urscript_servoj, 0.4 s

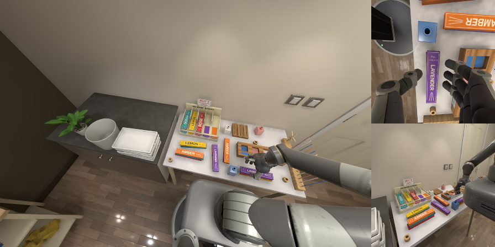R joints 91 56 59 137 -98 47 23, 364 -195 124, 7 4 -100, 100 -2 7, 52, tips 0 -38 176, 30 36 178, 0 37 178, -30 36 178. Torso joints 888. Base. Camera 13 173 950, 59 14 -79, 22 -97 0
servoj([1.5815, 0.9734, 1.0233, 2.3925, -1.7018, 0.8234, 0.4101])
rq_move(169)
set_thumb([0.000, -0.038, 0.176])
set_index([0.030, 0.036, 0.178])
set_middle([0.000, 0.037, 0.178])
set_ring([-0.030, 0.036, 0.178])
set_torso([0.888])
set_base([0.000, 0.000, 0.0000])

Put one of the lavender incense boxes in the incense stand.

servoj([1.5682, 0.9816, 1.0117, 2.3876, -1.7147, 0.8206, 0.4234])
set_thumb([0.000, -0.039, 0.176])
set_ring([-0.030, 0.037, 0.178])
set_base([0.000, 0.000, 0.0005])
